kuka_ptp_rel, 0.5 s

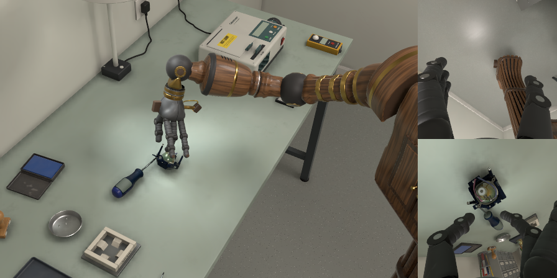R joints 28 47 71 -117 91 68, 598 -534 93, 29 29 -91, -22 95 23, 43, tips 0 -31 145, 23 103 129, 0 30 147, -23 103 129. L joints -9 142 120 -45 59 -69, 435 370 328, 0 0 -100, 0 -100 0, 126, tips 0 76 145, 23 -74 147, 0 -74 147, -23 -74 147. Torso joints 791. Camera 823 560 1214, -23 -67 -70, -96 29 3

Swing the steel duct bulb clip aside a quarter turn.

R: PTP_REL {A1 -0.38, A2 -0.71, A3 -0.37, A4 -0.57, A5 -0.82, A6 -0.37}
L: PTP_REL {A1 0.62, A2 -0.63, A3 0.46, A4 -0.64, A5 0.38, A6 0.53}
